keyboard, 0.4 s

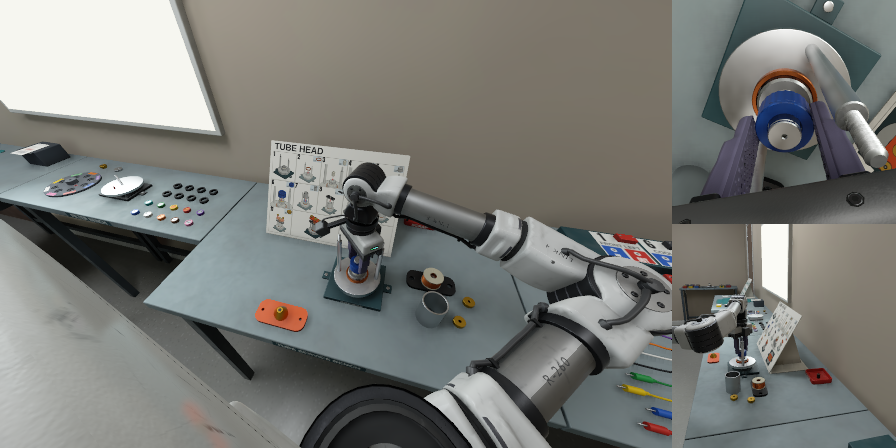R 54 449 350, 1 100 0, -43 1 90, 41. Base. Camera 545, 0 68 74, 100 0 0

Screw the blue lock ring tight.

> w2 i1 e48 x10
